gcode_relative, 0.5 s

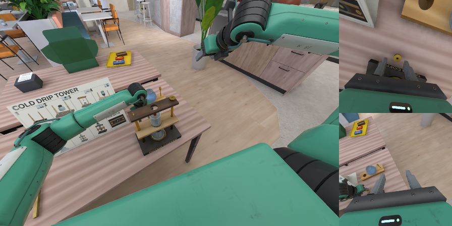R 539 -331 1147, 71 -4 -71, -6 -100 0, 60. L 558 -20 816, 0 1 -100, 34 -94 -1, 48. Base. Camera 128 -27 1362, 61 -21 -77, -33 -94 0

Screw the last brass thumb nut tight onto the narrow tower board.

T1 G91 G1 X-0.2 Y0.7 Z-0.2
T2 G91 G1 X0.9 Y-4.0 Z-16.8 A0.1 B0.1 C1.5 S47.6
